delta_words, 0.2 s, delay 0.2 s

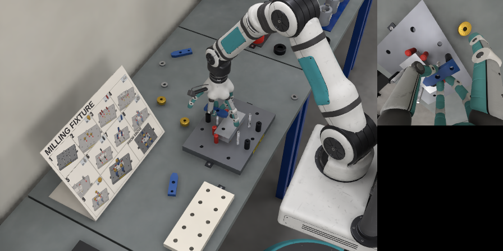R 65 1396 1268, -2 100 -2, 48 2 88, 22, tips 0 -20 146, 89 -29 145, 10 15 146, -11 15 146, -89 -29 145. Base. Camera 1497, -2 76 65, 100 2 0

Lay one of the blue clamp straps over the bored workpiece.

R down 10 near 1 tipaway 0 close 15t500524485i500500500m497480490r504479489l500500500 B500500500
